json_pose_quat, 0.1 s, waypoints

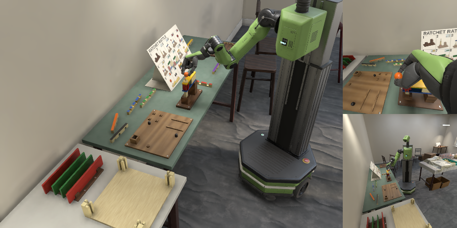R 550 -322 218, 61 19 -77, 29 -96 -1, 10, tips 15 29 124, 15 64 126, 7 45 63, -10 44 55. Base. Camera 1572 848 1131, -48 -63 -61, -77 64 -5
{"arm": {"position": [0.550, -0.322, 0.218], "rotation": [0.053, -0.930, -0.138, -0.336], "gripper": 0.010, "thumb": [0.015, 0.029, 0.124], "index": [0.015, 0.064, 0.126], "middle": [0.007, 0.045, 0.063], "ring": [-0.010, 0.044, 0.055]}, "base": [0.000, 0.000, 0.000]}

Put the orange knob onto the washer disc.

{"arm": {"position": [0.545, -0.330, 0.218], "rotation": [0.051, -0.930, -0.134, -0.338], "gripper": 0.000, "thumb": [0.016, 0.038, 0.122], "index": [0.016, 0.056, 0.123]}, "base": [0.000, 0.000, 0.001]}
